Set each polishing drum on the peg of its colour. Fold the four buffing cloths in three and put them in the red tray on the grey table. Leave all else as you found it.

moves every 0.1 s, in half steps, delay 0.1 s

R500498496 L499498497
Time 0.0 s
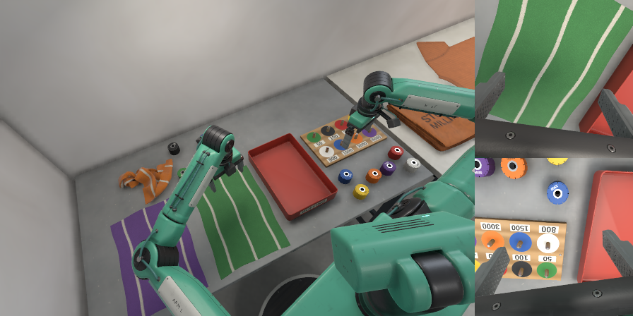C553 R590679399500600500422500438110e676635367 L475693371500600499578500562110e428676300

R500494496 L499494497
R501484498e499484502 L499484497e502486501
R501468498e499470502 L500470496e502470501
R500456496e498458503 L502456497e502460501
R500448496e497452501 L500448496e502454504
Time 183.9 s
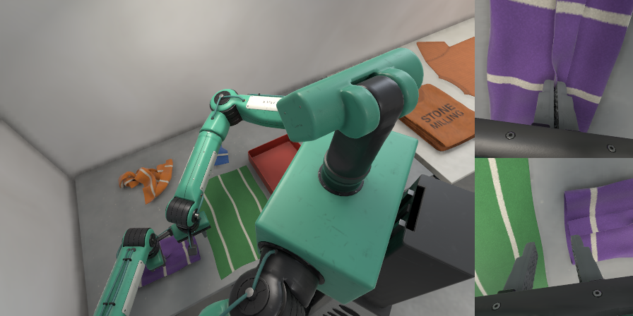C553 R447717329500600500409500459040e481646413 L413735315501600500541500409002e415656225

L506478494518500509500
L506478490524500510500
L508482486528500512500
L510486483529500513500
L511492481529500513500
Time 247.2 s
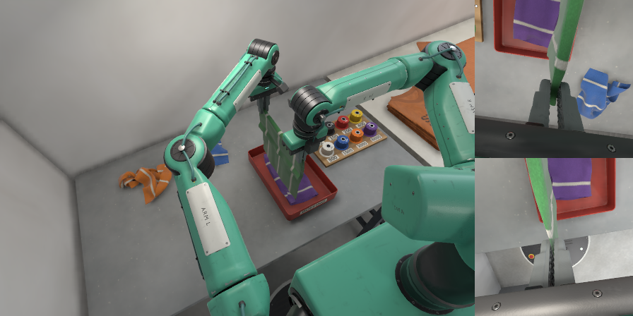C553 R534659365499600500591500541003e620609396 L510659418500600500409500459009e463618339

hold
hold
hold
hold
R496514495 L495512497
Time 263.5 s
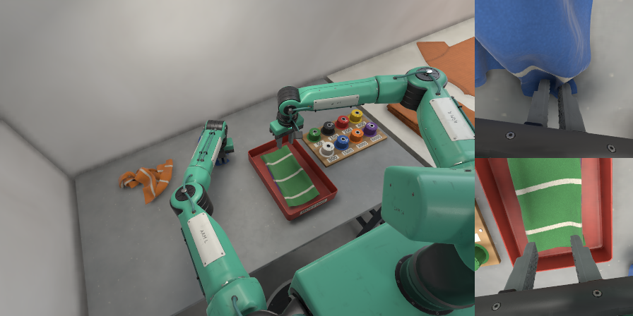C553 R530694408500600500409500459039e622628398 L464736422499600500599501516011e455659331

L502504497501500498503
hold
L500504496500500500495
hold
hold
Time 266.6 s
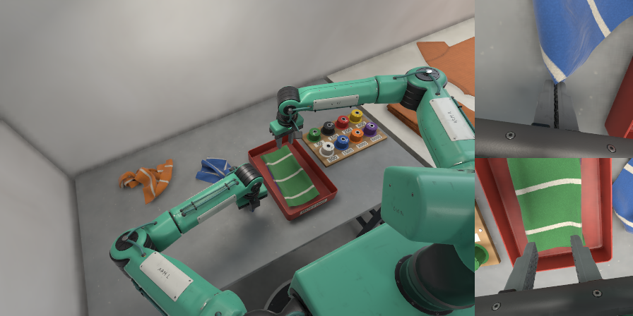C553 R530694408500600500409500459039e621628398 L494724356500600500591500541002e421661300

hold
hold
L494480499
L484458500
L474438501
L467426501
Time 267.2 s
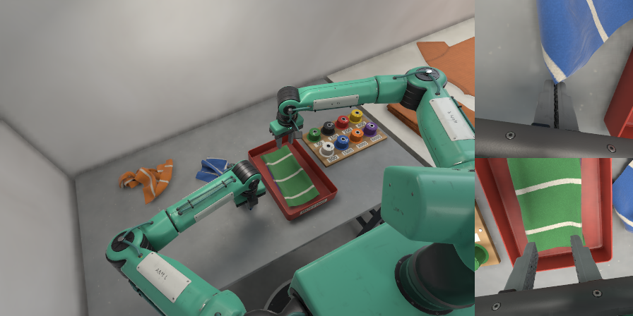C553 R530694408500600500409500459039e621628398 L492718357500600500591500541002e420659299

L466420503
L463420503e479452488
L461422507
L460422511
L462424512
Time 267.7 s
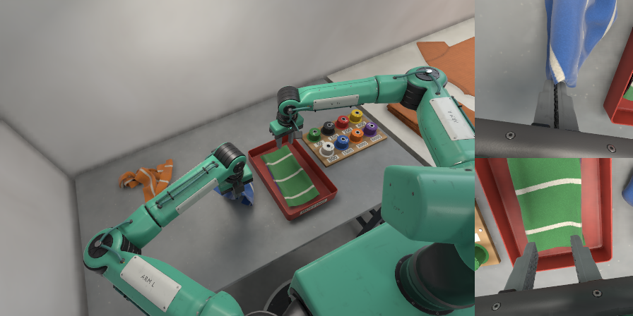C553 R530694408500600500409500459039e621628398 L482697358500600500591500541002e414647295

L461422514
L459422513
L459422513
L459424513
L461428514e497462498
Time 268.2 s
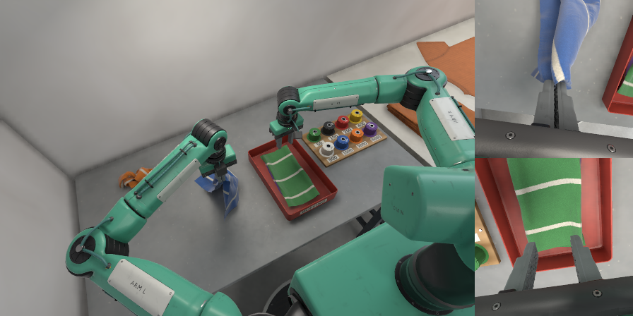C553 R530694408500600500409500459039e621628398 L471676362501600500591500541002e411637293

L470442510
L480458506
L490478501
hold
hold
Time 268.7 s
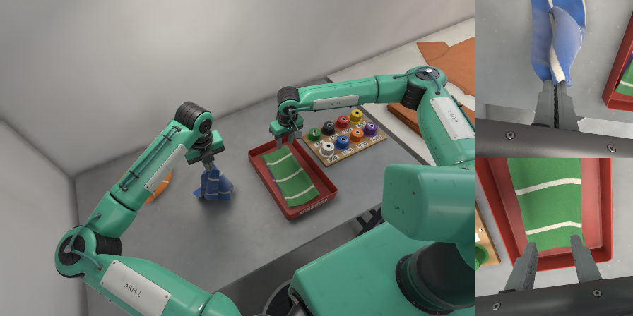C553 R530694408500600500409500459039e621628398 L464665365500600500591500541002e410630292

L503498499
hold
hold
hold
hold
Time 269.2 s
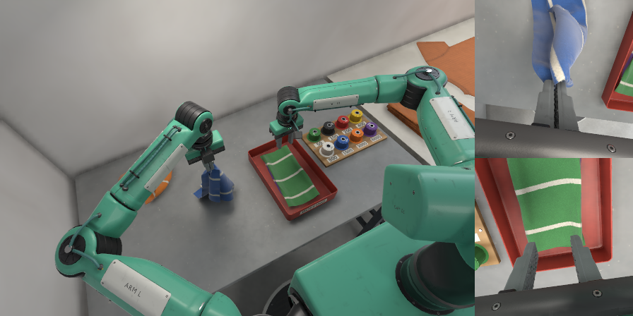C553 R530694408500600500409500459039e621628398 L465665365500600500591500541002e410630292

hold
hold
hold
hold
hold
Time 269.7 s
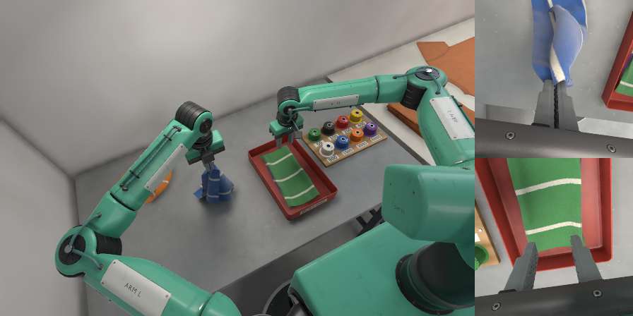C553 R530694408500600500409500459039e621628398 L465665365500600500591500541002e410630292

hold
hold
hold
hold
hold
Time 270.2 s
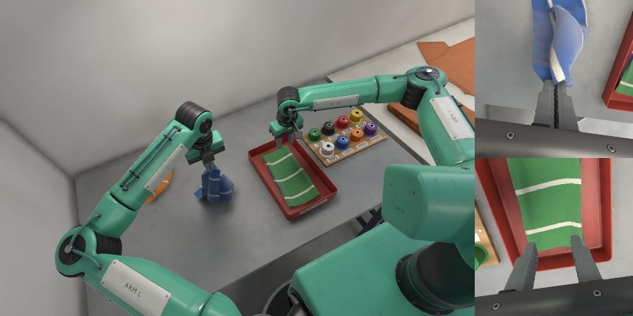C553 R530694408500600500409500459039e621628398 L465665365500600500591500541002e410630292

hold
hold
hold
hold
hold
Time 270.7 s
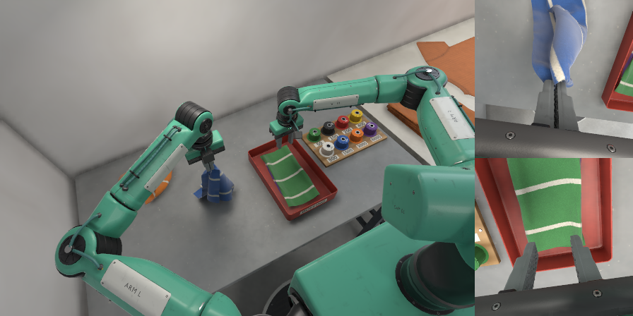C553 R530694408500600500409500459039e621628398 L465665365500600500591500541002e410630292

hold
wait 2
R501498491497508501500
R498498485495516501500
R495500478493524500500
R492500474490532501500
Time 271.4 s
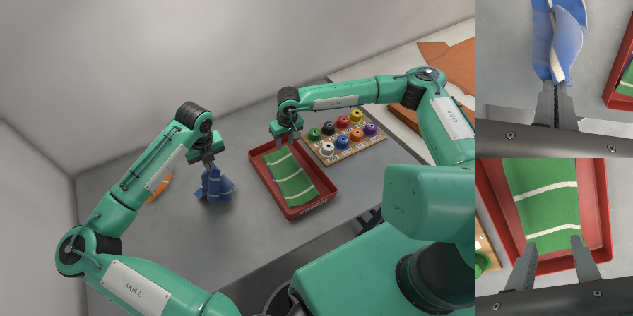C553 R530694406499600497406498466039e621628398 L465665365500600500591500541002e410630292

R492498471487536502500
R492496471487536502500
R492496471487534502500
R492498471487534502500
R492500474487534502500
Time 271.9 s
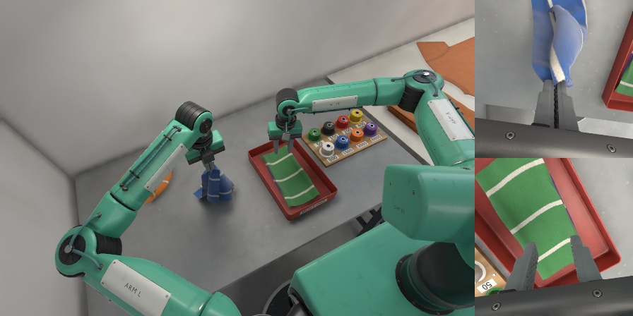C553 R527694399496599486400496499039e621631398 L465665365500600500591500541002e410630292

R491498473487534502500e500506500
R489496472489534503500e500504500
R490496470488536504500e503510499
R488498469486536503500e503512499
R485498470486534503500
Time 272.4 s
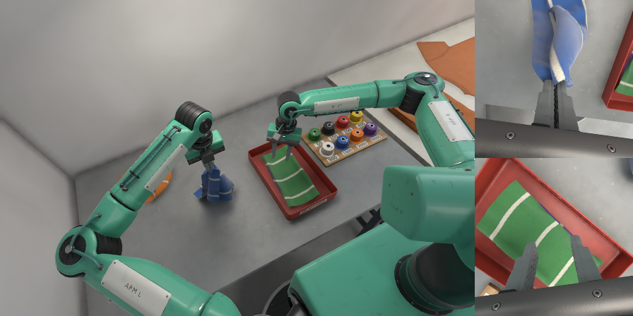C553 R524694392488597477405496532039e622632398 L464665365500600500591500541002e411630292

R484498469487532506500
R483498466486532508500
R481498465485534510500
R477496465487532511500
R472496462486530515500
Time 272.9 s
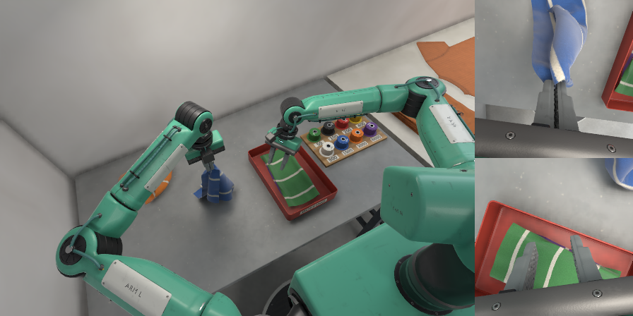C553 R519693383474592471421497561039e625636397 L465665365500600500591500541002e411631292

R468498460485530517500
R467498459484530518500
R463496457486528519497
R462496458488528521500e507518497
R462496458487528522500
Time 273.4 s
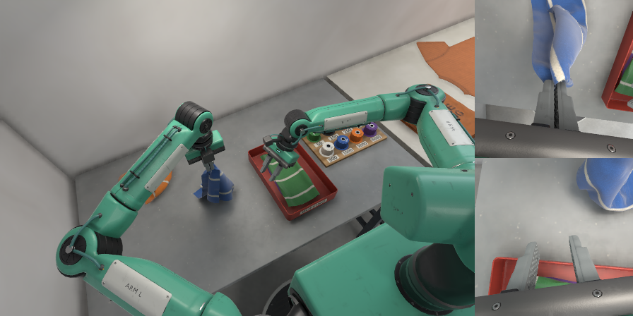C553 R509693373451582469441495581036e627642396 L465665365500600500591500541002e411631292

R464494459487528522500
R464496459488528521500
R462498463488528521500
R460500466487528522500
R455502470488528523500
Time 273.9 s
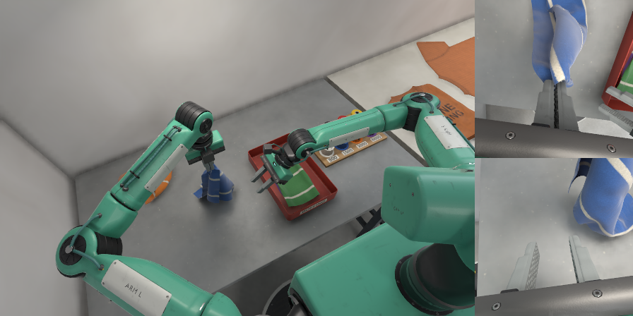C553 R498693363430567476465497594036e627649395 L465665365500600500591500541002e411631292

R452506475491528523500
R446512486493528524500
R440516494494528525500
R452516499496524519500
R467512501497516512500
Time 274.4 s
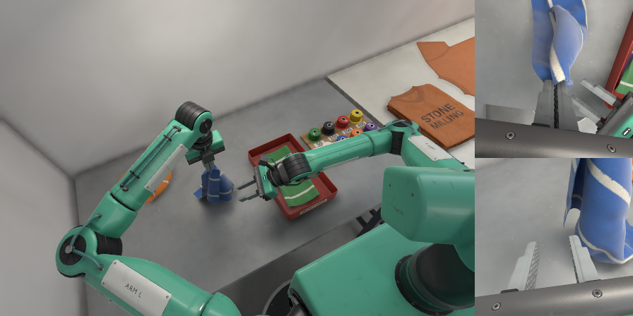C553 R484696359413549491490500599036e621671389 L464665365500600500591500541002e411631292

R483506501500508507500
hold
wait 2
R503498499
hold
R503498499
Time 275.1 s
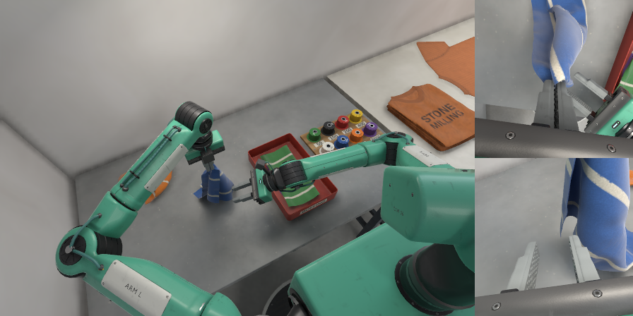C553 R481697359411546496495500600036e618680384 L464665365500600500591500541002e411631292

R504498500
hold
hold
hold
R489504498
R478512498e477504500
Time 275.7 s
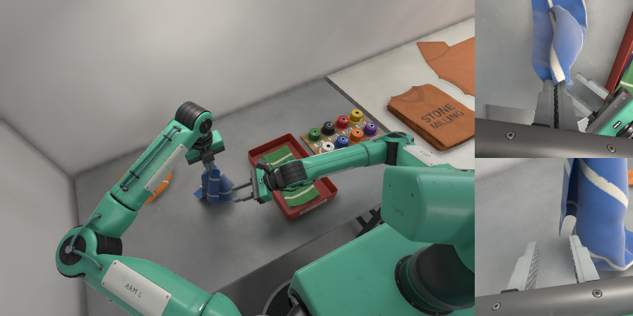C553 R481698359411546496495500600036e619680384 L464665365500600500591500541002e411631292

R466520498e466506498
R459522498e459510494
R454524498e456512492
R454522498e454510491
R454522498e454508491
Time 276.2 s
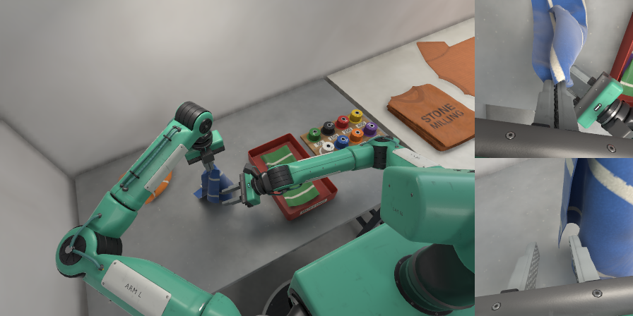C553 R470704359411546496495500600036e609682383 L464665365500600500591500541002e411631292

R457522497e457508490
R467516496e466506491
R478510498499502502487e475502494
R488504500e487500499
R498500503502500501484e495496501
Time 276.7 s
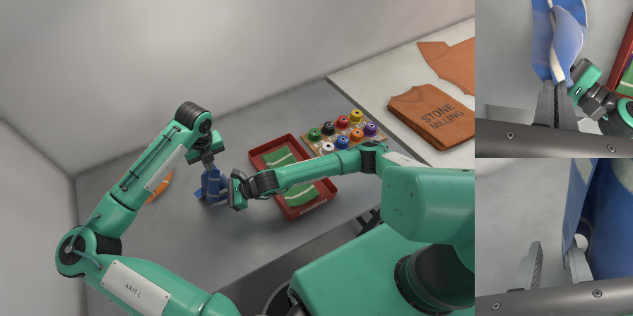C553 R460709359411545496496500600022e599684380 L464665365500600500591500541002e411630292

R502496504e498494503
R504498505500500500488e500494504
R504498505
R502496504
R502498501
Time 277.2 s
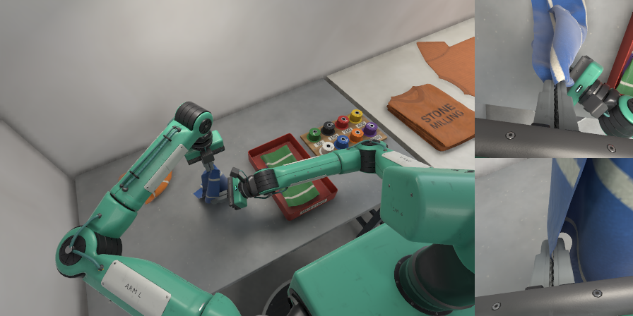C553 R460709361411545496496500600002e599684381 L464665365500600500591500541002e411631292

hold
hold
hold
hold
hold
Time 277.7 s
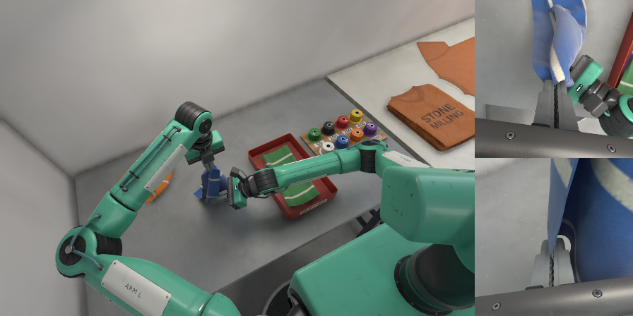C553 R460709361411545496496500600002e599684381 L464665365500600500591500541002e411631292

hold
hold
hold
hold
R517490503500498496500 L497494498502506501500
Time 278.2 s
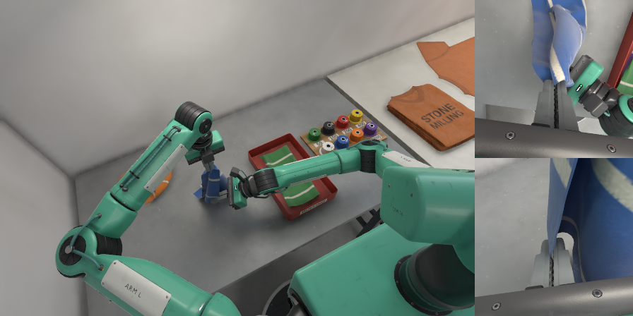C553 R460709361411545496496500600002e599684381 L464665365500600500591500541002e411631292

R534480506502498489500 L489488498502514504500
R548472510502496485500 L485482498504522505500
R557466511501494482500 L482480499506528506500
R561460516502494478500 L479480499506530506500
R561460516502494478500e526414539 L479480499506530506500e494486487
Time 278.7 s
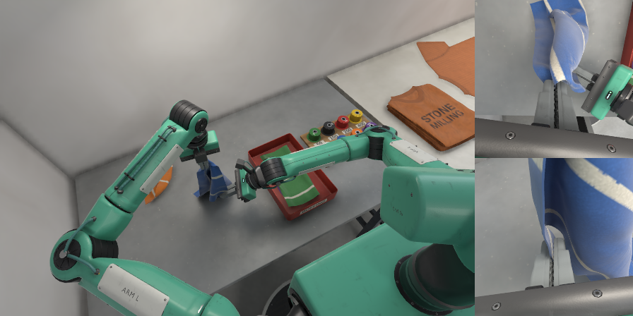C553 R470702364417556494492499600002e604674387 L460661365497600504597502524002e409629290

R555456517506492478500 L479478499506532506500
R546450521509492477500 L479478496505532508500
R536446522515492476500 L478478498505530508500
R527444526516492477500 L478480501506530509500
R518444528518492478500 L478478501508530507500
